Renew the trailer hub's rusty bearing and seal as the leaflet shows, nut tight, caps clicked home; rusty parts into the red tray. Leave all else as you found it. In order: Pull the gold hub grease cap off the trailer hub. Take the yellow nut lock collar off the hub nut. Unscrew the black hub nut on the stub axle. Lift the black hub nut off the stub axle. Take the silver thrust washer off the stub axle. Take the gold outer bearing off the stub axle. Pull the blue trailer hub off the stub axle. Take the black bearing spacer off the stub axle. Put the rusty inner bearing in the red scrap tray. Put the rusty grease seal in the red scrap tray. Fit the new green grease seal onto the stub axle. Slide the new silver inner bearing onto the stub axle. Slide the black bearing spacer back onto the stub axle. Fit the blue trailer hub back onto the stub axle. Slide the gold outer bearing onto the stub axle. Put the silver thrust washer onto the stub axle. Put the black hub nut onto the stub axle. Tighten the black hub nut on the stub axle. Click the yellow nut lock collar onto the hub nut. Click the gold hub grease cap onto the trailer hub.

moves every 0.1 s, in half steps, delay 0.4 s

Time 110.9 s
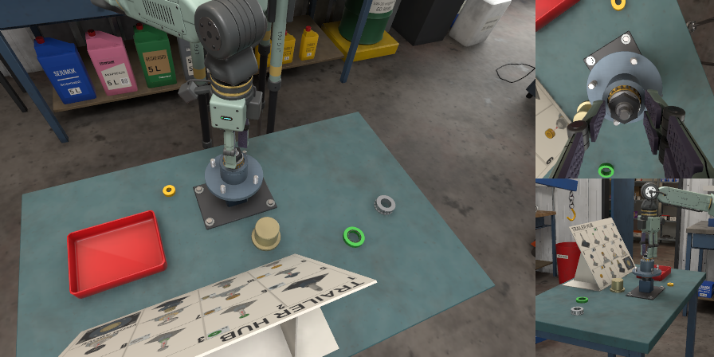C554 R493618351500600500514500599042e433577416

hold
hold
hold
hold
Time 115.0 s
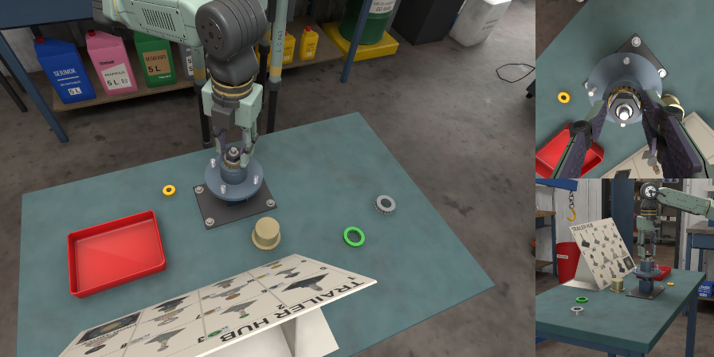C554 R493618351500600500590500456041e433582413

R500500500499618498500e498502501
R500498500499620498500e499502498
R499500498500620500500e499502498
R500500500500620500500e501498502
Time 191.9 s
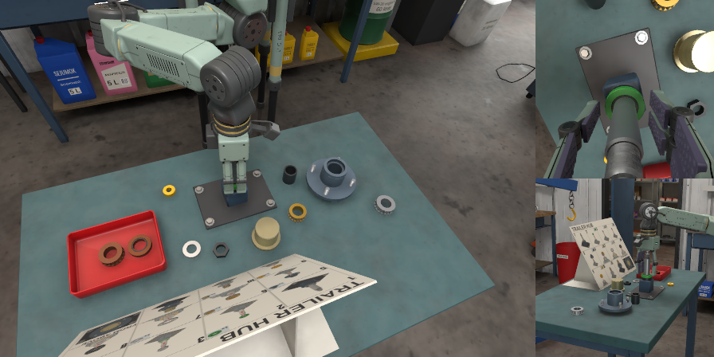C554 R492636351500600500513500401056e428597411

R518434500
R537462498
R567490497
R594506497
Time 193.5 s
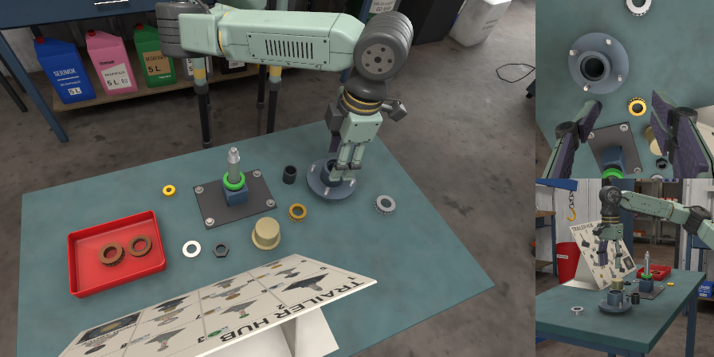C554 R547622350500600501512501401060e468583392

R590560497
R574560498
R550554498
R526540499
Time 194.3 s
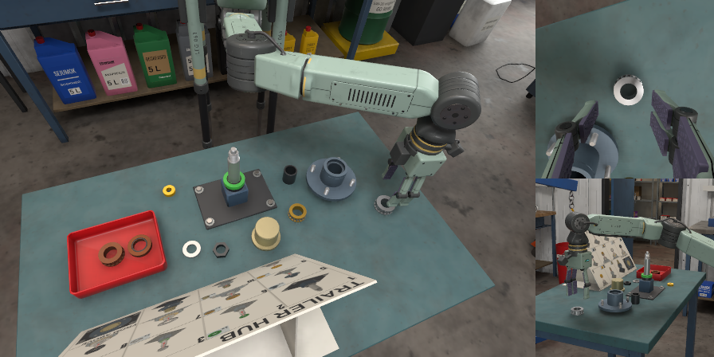C554 R582643350500600501512501401060e499594385

R500524496
R501546493
R499552494
R501540497
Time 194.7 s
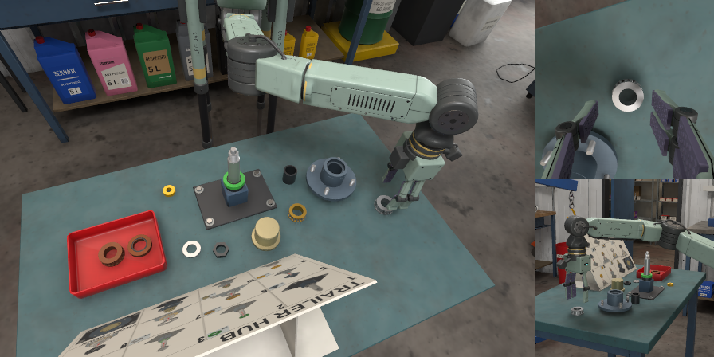C554 R582645350500600500512500401060e500595385

R500526500
R500516500
hold
R500502500
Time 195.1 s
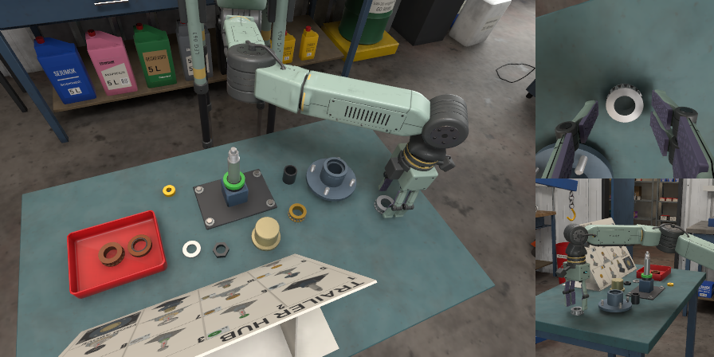C554 R582653349500600500512500401060e499598384

R500500500498500501474
hold
hold
hold
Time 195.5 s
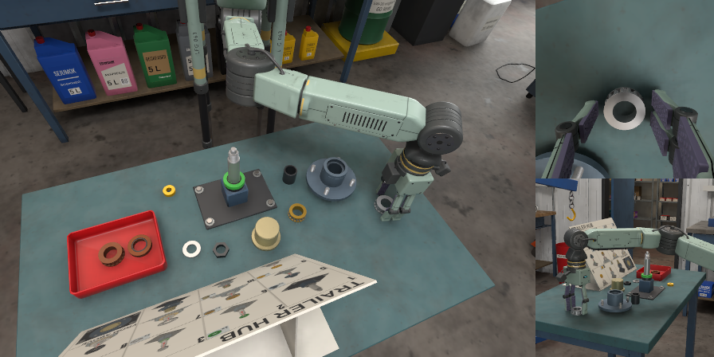C554 R582656349500600500512500401060e499600383

hold
hold
hold
hold
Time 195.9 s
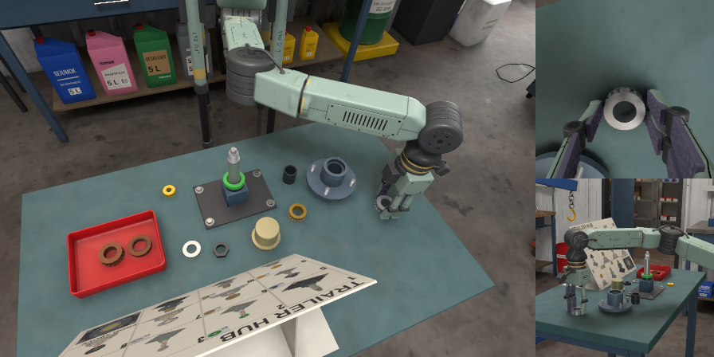C554 R582656349500600500512500401046e499600384

hold
hold
R498482501
R494460501
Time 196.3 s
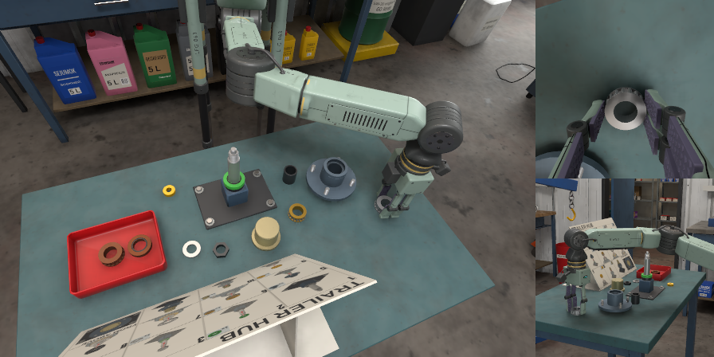C554 R582656349500600500512500401045e499600384

R478434500
R456418501
R435414502
R419422503
R413432504
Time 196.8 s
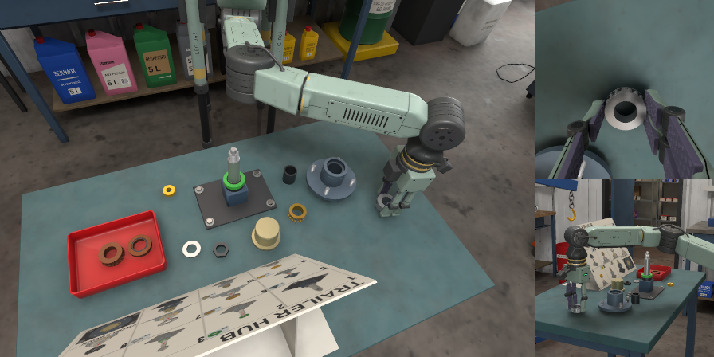C554 R582653349500600500512500401045e499598384

R406436503
R402440504
R401444505
R400450503
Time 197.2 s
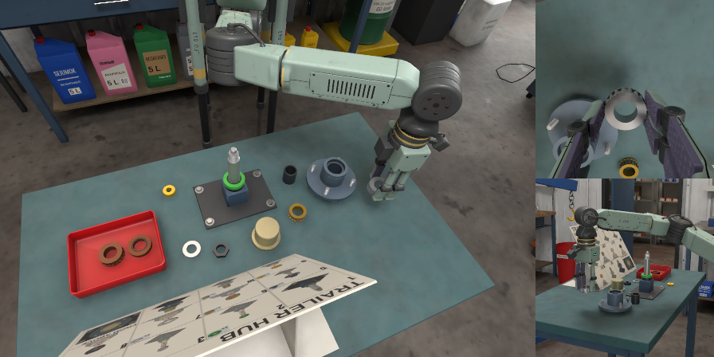C554 R570636349500600499512499401045e488590386

R395452503
R395456503
R393460502
R393464502503500501500
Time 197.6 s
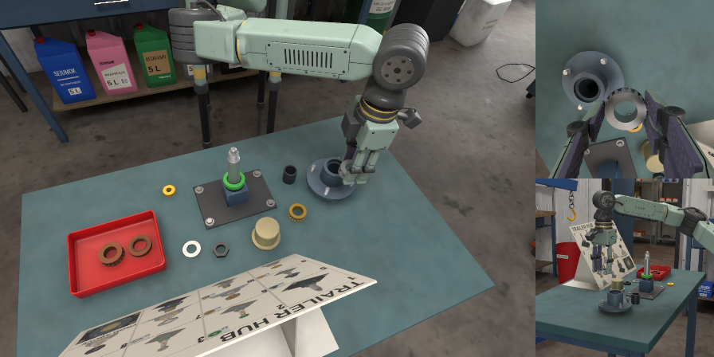C554 R550624350500600499512499401045e472584391

R391468503
R389474504
R391482503
R403492502
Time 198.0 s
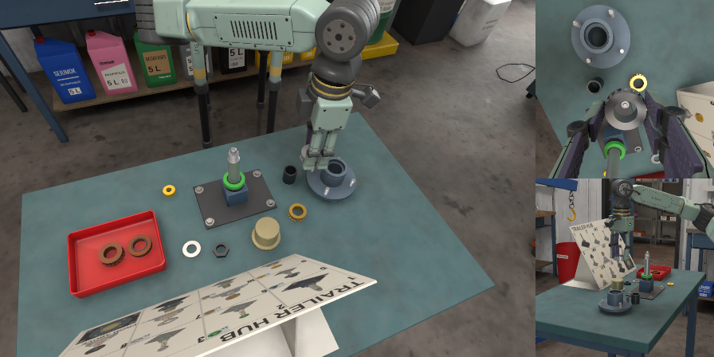C554 R528614350500600499512499401045e456581398

R421502502
R447510501
R471514500
R491510500
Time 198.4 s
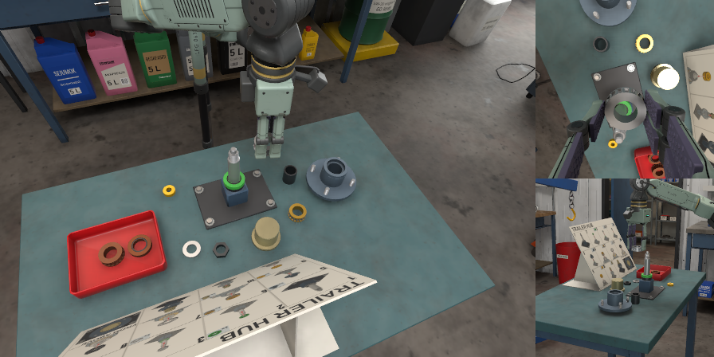C554 R505609351500600500512500401045e442581406

hold
hold
R500500500
R498504501
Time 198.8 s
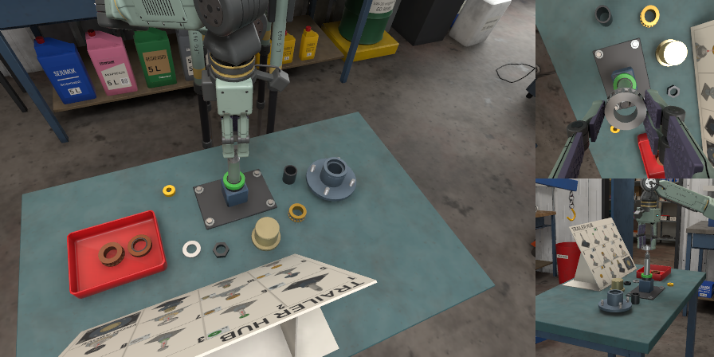C554 R493610351500600500512500401045e435583411

R498508501
R498510501
R500510500
R500510500
R501510502
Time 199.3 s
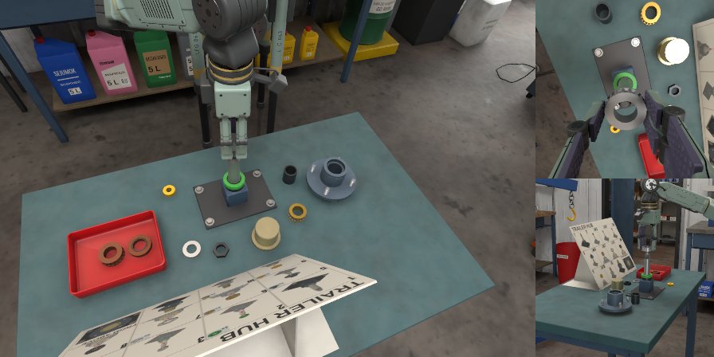C554 R492611351500600500512500401045e434583411

R500510500
R500510500
R500510500
R500510500
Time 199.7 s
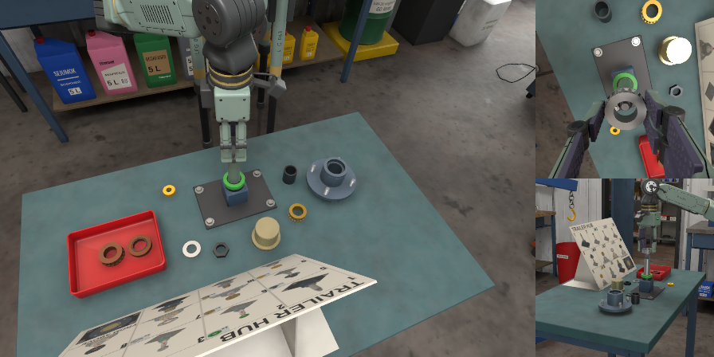C554 R492614351500600500512500401045e433585411

R500510500
R500510500
R500510500
R500510500
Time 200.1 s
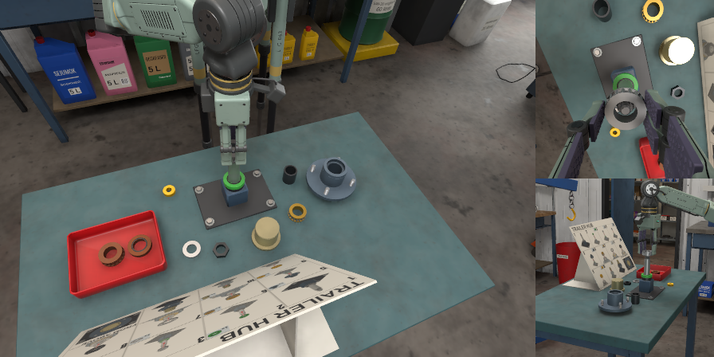C554 R492616351500600500512500401045e433586411

R500510500
R500510500
R500510500
R500510500
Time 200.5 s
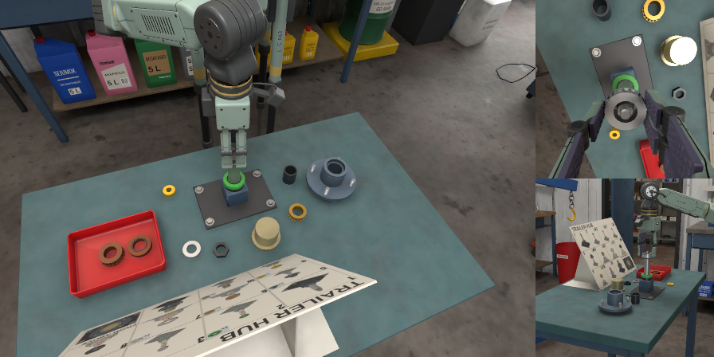C554 R492618351500600500512500401045e432587411

hold
hold
hold
R500518500
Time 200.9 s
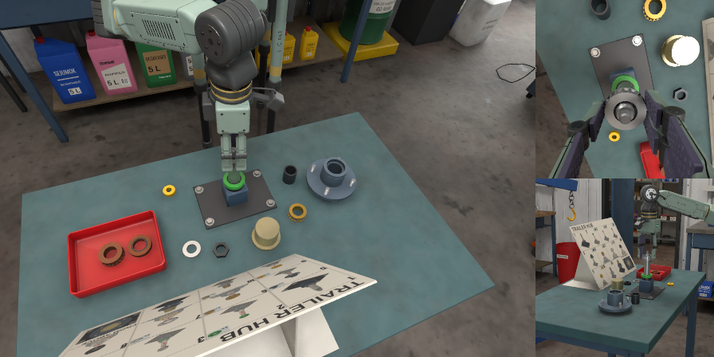C554 R492620351500600500512500401045e432588411

R500540500
R498556501
R498558501
R500546500
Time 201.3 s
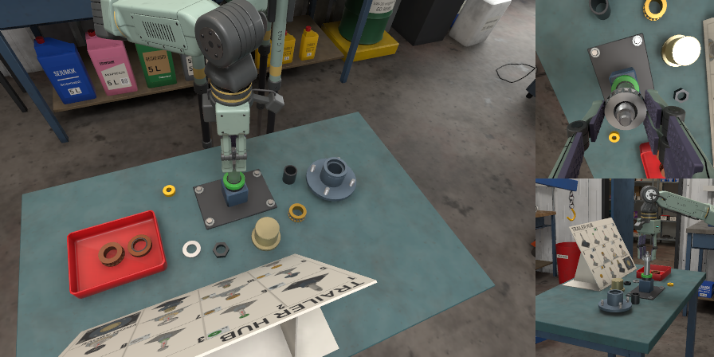C554 R492621351500600500512500401045e431588411

R500532500
R500520500
R500512500500500500512
hold
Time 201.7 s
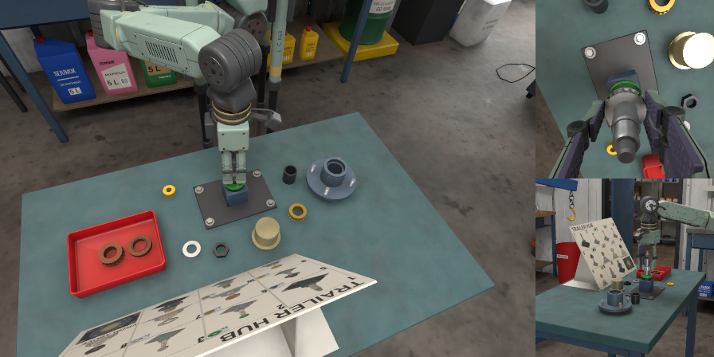C554 R492632351500600500512500401045e429593411

hold
R500500500
hold
hold
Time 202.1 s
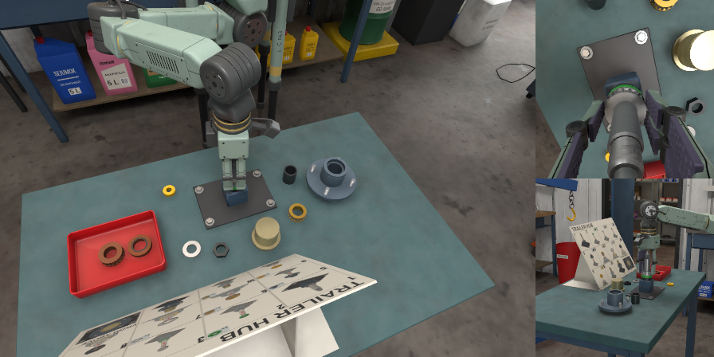C554 R492636351500600500512500401049e428596411

R500478500
R500452500
R501422502
R501406502500498500490
R502402499
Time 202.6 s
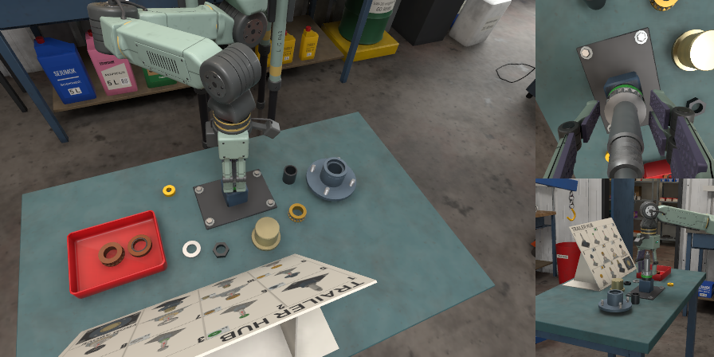C554 R492636351500600500512500401057e428596411

R505416497
R525444492
R551476491
R578508496
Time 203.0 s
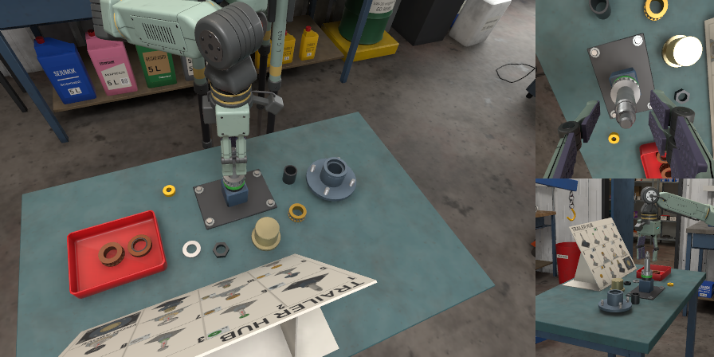C554 R492619351500600500513500401055e431589411

R592528507
R595544523
R585554539
R570568553
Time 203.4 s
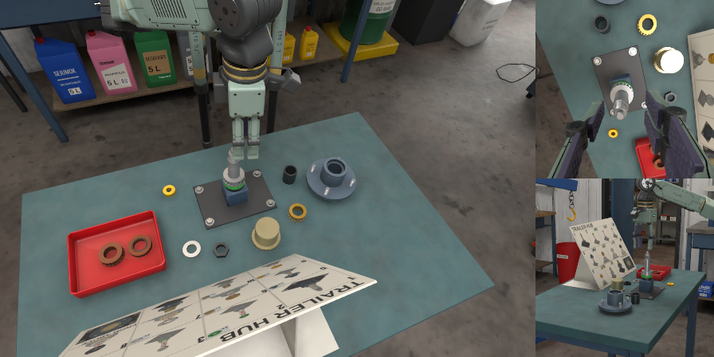C554 R499610350500600500513500401047e438582408

R553576557
R535586550
R521586539
R509572524
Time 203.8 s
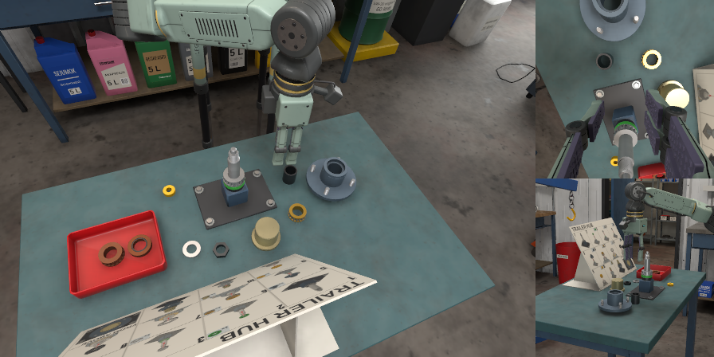C554 R518619356499600500513500401047e445583402

R503550512
R499526503
R500508500
hold
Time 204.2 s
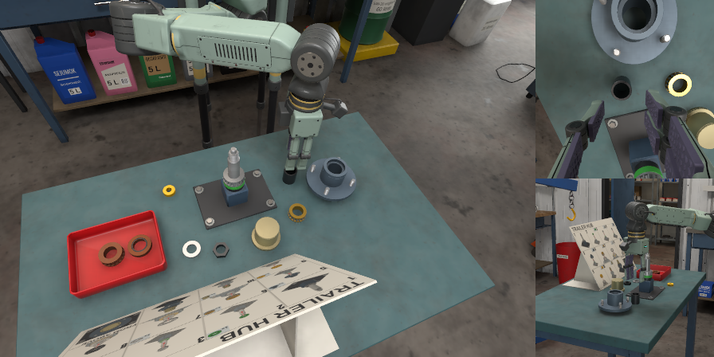C554 R525637365499600500513500401047e444589401

R500500500
R500504500
R500524500
R500544500
R500550500
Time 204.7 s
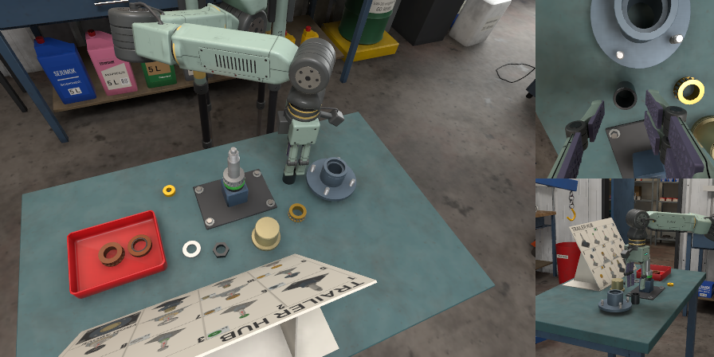C554 R525642366500600500513500401047e442592400

R500540500
R500526500
R500516500
hold
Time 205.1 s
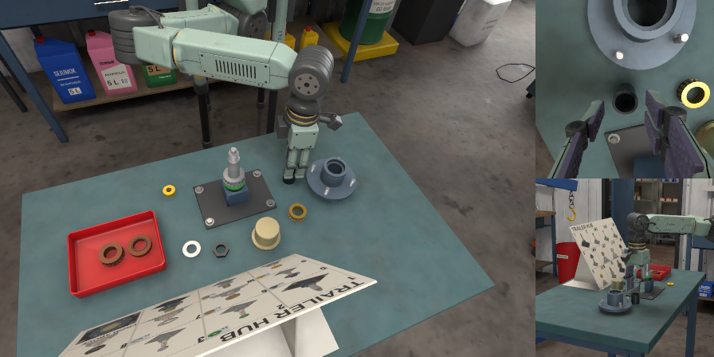C554 R525646366500600500513500401047e442594400

hold
hold
R500500500500500500474
hold
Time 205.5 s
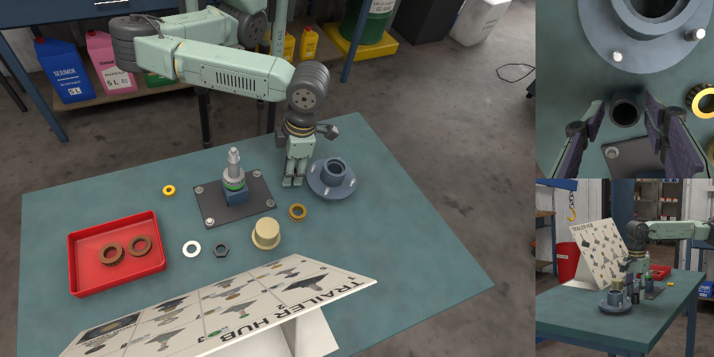C554 R525653366500600500513500401047e441597399

hold
hold
hold
hold
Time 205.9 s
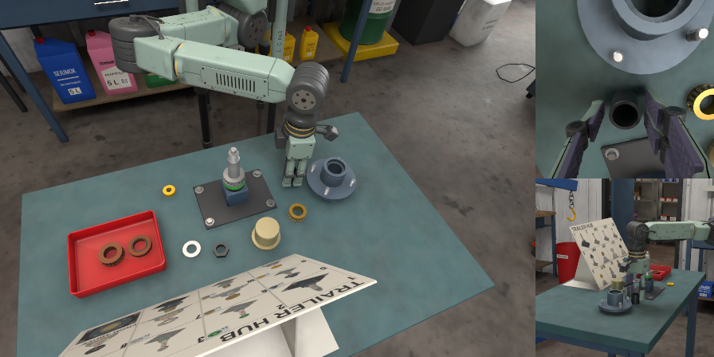C554 R525653366500600500513500401044e441597399

hold
hold
hold
hold
